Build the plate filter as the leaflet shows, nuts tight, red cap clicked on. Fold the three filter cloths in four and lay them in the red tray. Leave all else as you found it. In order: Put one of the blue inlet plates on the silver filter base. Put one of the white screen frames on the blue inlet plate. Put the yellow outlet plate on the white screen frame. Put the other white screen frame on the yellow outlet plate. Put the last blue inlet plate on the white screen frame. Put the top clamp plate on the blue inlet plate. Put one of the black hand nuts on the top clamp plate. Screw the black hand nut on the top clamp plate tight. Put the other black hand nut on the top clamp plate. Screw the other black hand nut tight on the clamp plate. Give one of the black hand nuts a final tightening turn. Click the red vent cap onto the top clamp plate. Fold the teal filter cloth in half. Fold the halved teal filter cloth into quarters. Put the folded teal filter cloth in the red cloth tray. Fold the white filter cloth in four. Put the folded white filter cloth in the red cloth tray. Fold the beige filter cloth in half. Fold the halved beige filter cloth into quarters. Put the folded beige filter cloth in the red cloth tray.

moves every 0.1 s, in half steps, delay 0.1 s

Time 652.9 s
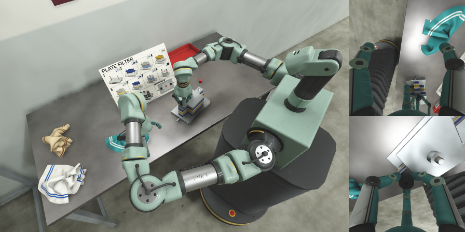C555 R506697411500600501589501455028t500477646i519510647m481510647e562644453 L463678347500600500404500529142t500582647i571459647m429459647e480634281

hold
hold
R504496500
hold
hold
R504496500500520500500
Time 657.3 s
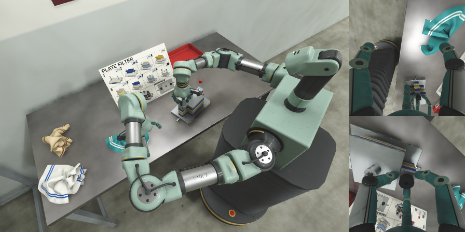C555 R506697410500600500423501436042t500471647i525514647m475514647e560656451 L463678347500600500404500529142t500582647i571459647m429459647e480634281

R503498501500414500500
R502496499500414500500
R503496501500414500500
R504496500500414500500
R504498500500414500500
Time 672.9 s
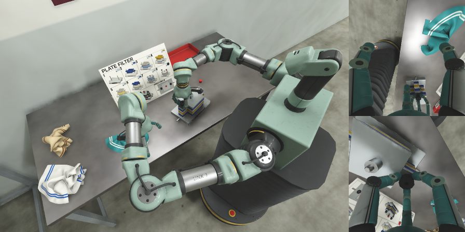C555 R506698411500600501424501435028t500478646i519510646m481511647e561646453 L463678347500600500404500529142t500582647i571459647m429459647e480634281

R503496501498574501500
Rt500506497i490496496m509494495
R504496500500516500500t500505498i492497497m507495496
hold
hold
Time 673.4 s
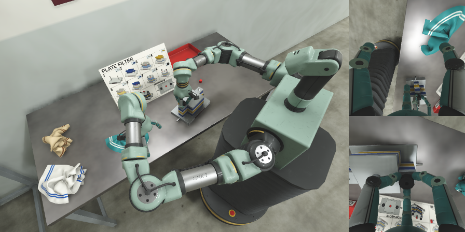C555 R506698411500600500405501470028t500478646i519510646m481511646e561648453 L463678347500600500404500529142t500582647i571459647m429459647e480634281

hold
Rt500503499i496499499m504497499
Rt500499500i501500500m499500500
Rt500498500i501501500m499501500
R503498501t500497500i502501500m498501500
Rt500496500i503502500m497502500
Rt500496500i504503500m496502500
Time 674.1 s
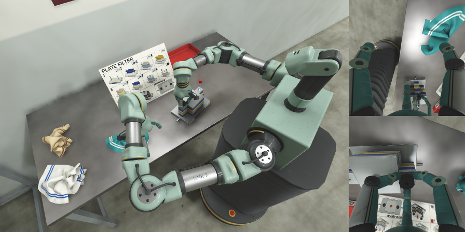C555 R506698411501600500405501470033t500475646i521512647m479513647e561648453 L463678347500600500404500529142t500582647i571459647m429459647e480634281

Rt500497500
R504498499
Rt500499500
Rm499500500
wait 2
R503498501500494500500
R503498501500472500500
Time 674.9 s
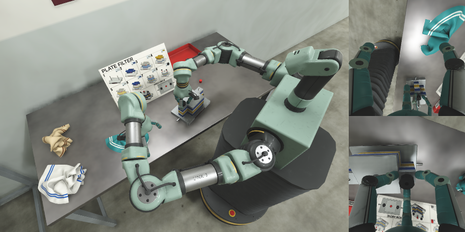C555 R506698411501600500405501470042t500471646i525514647m475514647e561648452 L463678347500600500404500529142t500582647i571459647m429459647e480634281

R503498501500446500500
R504496500500426500500
R504496500500418500500
R504496500500416500500
R503496501500414500500
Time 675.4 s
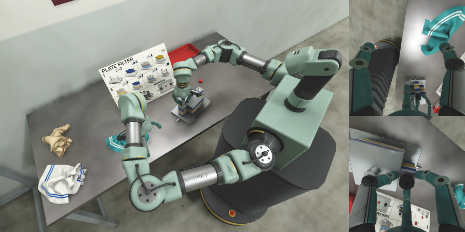C555 R506698411501600501423501436042t500471646i525514647m475514647e561645453 L463678347500600500404500529142t500582647i571459647m429459647e480634281

R503498501500414500500
R502498499500414500500
R502498499500414500500
R504498500500414500500
R504498500500414500500
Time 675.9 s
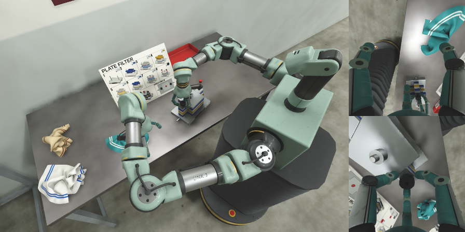C555 R506698411500600501471501404042t500471646i525514647m475514647e562641453 L463678347500600500404500529142t500582647i571459647m429459647e480634281

R504496500500414500500
R504496500500414500500
R504498500500414500500
R503498501500414500500
R502498499500414500500
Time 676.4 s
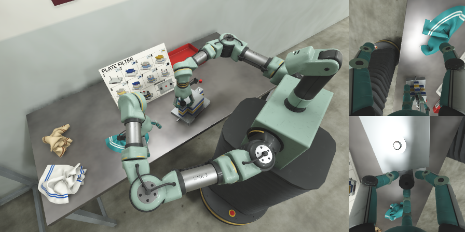C555 R506698411500600501522501403042t500471646i525514647m475514647e562638453 L463678347500600500404500529142t500582647i571459647m429459647e480634281

R502498499500414500500
R504496499500414500500
R504496500500414500500
R504496500500414500500
R504498500500414500500
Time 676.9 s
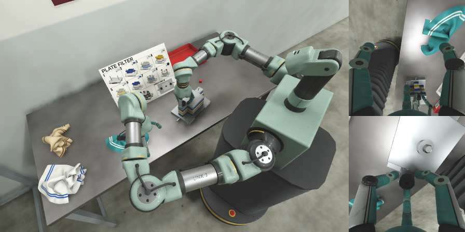C555 R506698411499600501576501435042t500471646i525514647m475514647e563634452 L463678347500600500404500529142t500582647i571459647m429459647e480634281

R504498500500414500500
R503498501500414500500
R503496501500414500500
R503498501500414500500
R504496499500414500500
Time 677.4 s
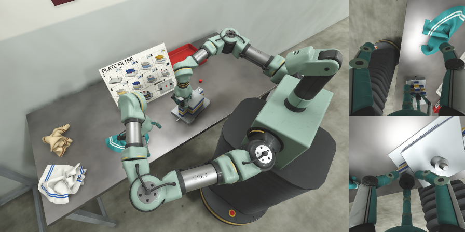C555 R506698411499600500599501488042t500471646i525514647m475514647e563631452 L463678347500600500404500529142t500582647i571459647m429459647e480634281

R504496499500420500500
R504496499500442500500
R504498500
R503498501
hold
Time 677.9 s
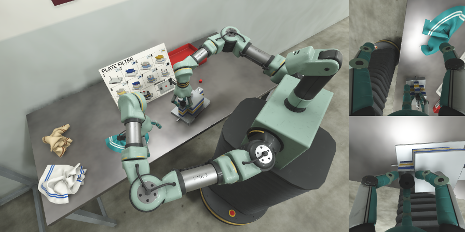C555 R506698410500600500596500530042t500471646i525514647m475514647e563630452 L463678347500600500404500529142t500582647i571459647m429459647e480634281

hold
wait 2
Rt500504501i495497500m505497500
hold
Rt500505500i495497500m505497500
Rt500506500i495497500m505497500
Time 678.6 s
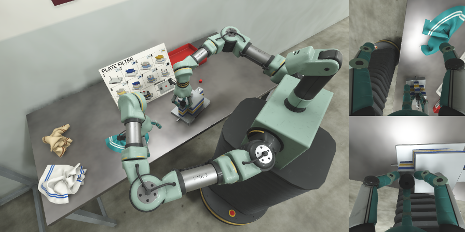C555 R506698411499600500595501530035t500474647i522513647m478513647e563630452 L463678347500600500404500529142t500582647i571459647m429459647e480634281

Rt500506500i499499500m505497500
Rt500501499i498499499m502499499
Rt500504498i494497497m505497497
Rt500507496i490494495m509495495
Rt500507497i491495496
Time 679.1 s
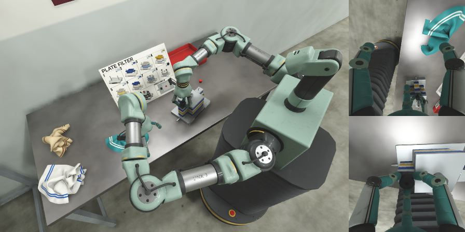C555 R506698411500600500595500530028t500478646i520511646m481511647e563630452 L463678347500600500404500529142t500582647i571459647m429459647e480634281

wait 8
R504496499500506500500
R504496499500536500500
R504496499500568500500
R504496500501594502500
R504496500501606502500
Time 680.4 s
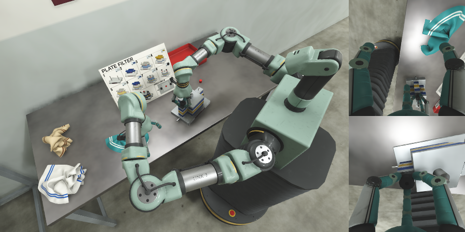C555 R506698411500600500600500503028t500478646i520511647m482512646e563631452 L463678347500600500404500529142t500582647i571459647m429459647e480634280

R504496500501610502500
R503498501500612500500
R503498501498612501500
R503498501498612501500i490496497m507494497
R504496500500612500500
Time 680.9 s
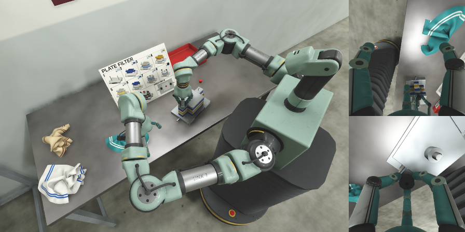C555 R506698411500600500581501441028t500478646i520511646m482512646e563633452 L463678347500600500404500529142t500582647i571459647m429459647e480634280

R504496499500612500500
R502498499500612500500
R502498499501610502500
R502498499501610502500
R504498500501610502500
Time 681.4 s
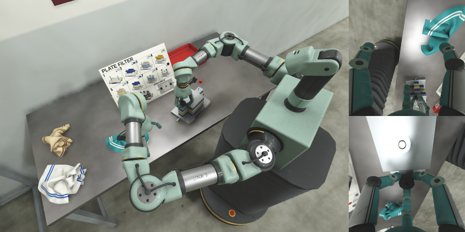C555 R506698411500600501511501401028t500478646i519511647m481511647e562637453 L463678347500600500404500529142t500582647i571459647m429459647e480634281

R504498500500612500500i490496495m509494495
R503498501500612500500m509494496
R503498501500612500500
R503496501500612500500i492496497m508494497
R504496500501612502500i491496497
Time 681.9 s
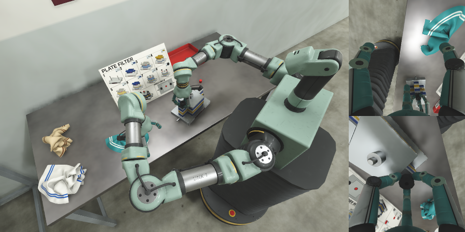C555 R506698411501600501441501419028t500478646i519511646m481511647e562641453 L463678347500600500404500529142t500582647i571459647m429459647e480634281

R504496499501612502500
R504498499501604502500m508494496
R504498499498574501500
R504498500498542501500
hold
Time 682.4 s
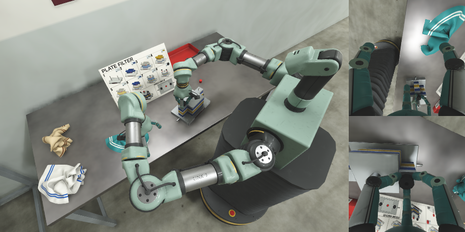C555 R506698411500600500405500468028t500478646i519511647m481511647e562644453 L463678347500600500404500529142t500582647i571459647m429459647e480634281

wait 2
Rt500505498m508495496
Rt500503499i496498498m504497498
Rt500499500i501500500m500500501
Rt500498500i502501500m499501500
Rt500497500i502501500m498501500
Rt500496500i503502500m497502499
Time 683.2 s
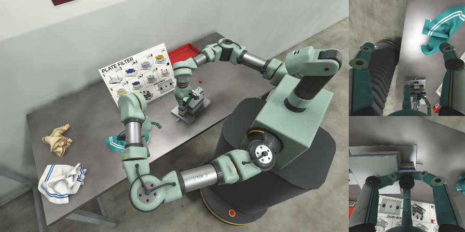C555 R506698411500600500405500470032t500476646i521512647m479512647e562645453 L463678347500600500404500529142t500582647i571459647m429459647e480634280

Rt500496500i504503500m494503499
Rt500497500m496502500
Rt500498500
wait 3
R502496499500494500500
R502496499500472500500
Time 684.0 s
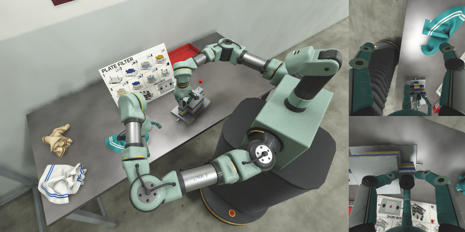C555 R506698411500600500405500470042t500471647i525515647m475515647e562645453 L463678347500600500404500529142t500582647i571459647m429459647e480634281

R502496499500446500500
R503498501500426500500
R503498501500418500500
R503498501500416500500
R503498501500414500500
